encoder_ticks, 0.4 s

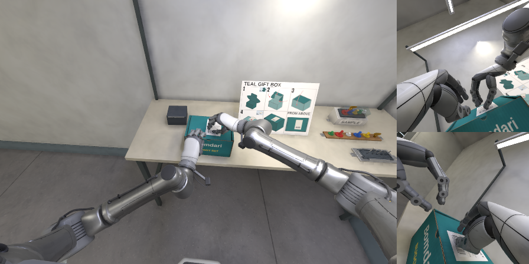R joints 41 37 -54 95 63 -18 -10, 702 -14 974, 31 49 -82, 42 70 58, 11, tips 17 38 134, 25 65 135, 7 66 135, -12 66 132. L joints 17 27 -47 120 126 52 -98, 609 31 1002, 84 -22 -49, -51 -3 -86, 14, tips 16 -36 134, 25 -65 135, 7 -66 135, -11 -66 132. Torso joints 838. Base. Head 5 46. Camera 135 6 1538, 69 6 -72, 9 -100 0
2519,2471,1431,3127,2770,1849,1938,11,17,38,134,25,65,135,7,66,135,-12,66,132,2242,2354,1508,3408,3483,2641,932,14,16,-36,134,25,-65,135,7,-66,135,-11,-66,132,838,0,0,2048,2105,2570

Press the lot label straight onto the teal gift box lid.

2521,2491,1456,3168,2751,1814,1976,15,16,34,134,24,66,135,7,66,135,-12,66,132,2242,2354,1508,3409,3483,2641,932,14,16,-36,135,25,-65,135,7,-66,135,-11,-66,132,838,0,0,2048,2105,2570
